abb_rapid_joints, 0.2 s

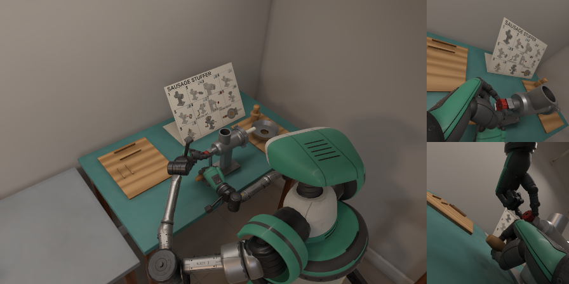R joints 61 22 -82 112 -43 -98 81, 559 -15 35, 77 -22 -60, 60 -9 79, 0, tips 17 36 122, 17 49 123, 7 45 63, -10 43 56, -22 42 51. L joints 79 45 -58 108 -94 49 -107, 551 -23 153, -26 -85 -46, -95 16 25, 12, tips 21 -29 124, 15 -67 125, 7 -44 65, -9 -41 57, -21 -41 52. Torso joints 135. Base. Camera -71 677 1070, 47 -57 -67, -75 -67 4
T_ROB_R: MoveAbsJ [60.6,21.9,-81.8,111.5,-43.0,-97.7,81.3], vmax, fine, tool0;
T_ROB_R: g_MoveTo 0.0;
T_ROB_R: Set_thumb [16.5,35.9,121.8];
T_ROB_R: Set_index [17.1,49.1,123.5];
T_ROB_R: Set_middle [6.6,44.9,62.6];
T_ROB_R: Set_ring [-10.4,43.0,55.9];
T_ROB_R: Set_little [-21.8,41.7,51.3];
T_ROB_L: MoveAbsJ [78.6,44.6,-57.8,107.5,-94.5,49.2,-107.5], vmax, fine, tool0;
T_ROB_L: g_MoveTo 11.9;
T_ROB_L: Set_thumb [21.2,-28.7,123.7];
T_ROB_L: Set_index [14.7,-67.2,125.1];
T_ROB_L: Set_middle [6.7,-44.0,64.6];
T_ROB_L: Set_ring [-9.4,-40.7,57.3];
T_ROB_L: Set_little [-21.4,-40.9,52.0];
Set_torso [135.4];
Set_base [0.0,0.0,0.0];

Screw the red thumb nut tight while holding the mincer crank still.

T_ROB_R: MoveAbsJ [60.6,22.3,-81.7,112.1,-42.8,-97.7,81.1], vmax, fine, tool0;
T_ROB_R: g_MoveTo 0.3;
T_ROB_R: Set_thumb [16.6,58.5,112.1];
T_ROB_R: Set_index [21.2,31.9,115.3];
T_ROB_R: Set_middle [6.6,44.8,62.7];
T_ROB_R: Set_ring [-10.6,43.3,55.4];
T_ROB_R: Set_little [-21.1,40.9,52.1];
T_ROB_L: MoveAbsJ [77.5,45.5,-57.8,109.5,-97.9,45.9,-107.5], vmax, fine, tool0;
T_ROB_L: g_MoveTo 0.0;
T_ROB_L: Set_thumb [16.3,-64.2,108.2];
T_ROB_L: Set_index [21.6,-30.8,107.6];
T_ROB_L: Set_middle [6.7,-44.0,63.3];
T_ROB_L: Set_ring [-10.4,-41.6,56.8];
T_ROB_L: Set_little [-21.1,-40.8,52.0];
Set_base [0.0,-0.1,0.0];
